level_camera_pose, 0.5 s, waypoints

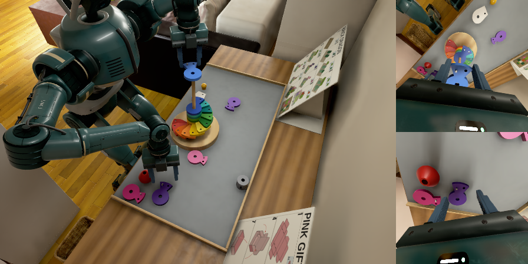R -115 755 416, 3 98 -21, 99 0 12, 66. L -30 515 717, 0 100 -3, 98 0 19, 49. Base. Camera 1564, 0 78 63, 100 1 0
R471689354503598479599500512066 L493629429500600497598500519049 B500500500

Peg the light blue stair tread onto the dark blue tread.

L493636429500600497598500519039
